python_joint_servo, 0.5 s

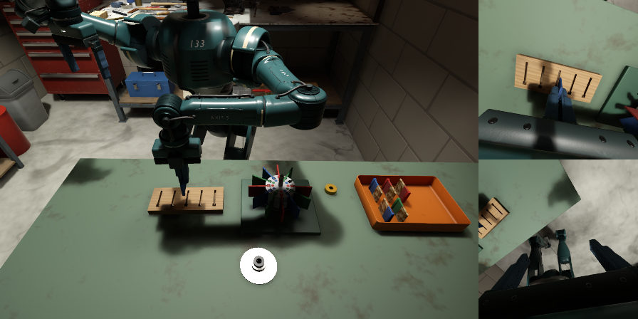R joints 123 43 -85 111 -56 106 -106, 344 -157 309, 0 0 -100, 0 -100 0, 110. L joints 91 45 -89 110 91 -91 -90, 431 171 97, 1 0 -100, -43 90 0, 3. Torso joints 338. Base. Camera 801 503 598, -67 -30 -67, -41 91 0
right.servo_j([2.145, 0.756, -1.479, 1.945, -0.985, 1.847, -1.849])
right.gripper.move(0.110)
left.servo_j([1.596, 0.782, -1.562, 1.912, 1.591, -1.589, -1.564])
left.gripper.move(0.003)
torso.move(0.338)
base.move(0.000, 0.000, 0.000)

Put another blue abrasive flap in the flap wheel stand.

right.servo_j([2.144, 0.757, -1.479, 1.947, -0.987, 1.846, -1.848])
left.servo_j([1.755, 0.903, -1.508, 1.958, 1.753, -1.720, -0.923])
left.gripper.move(0.000)
torso.move(0.339)
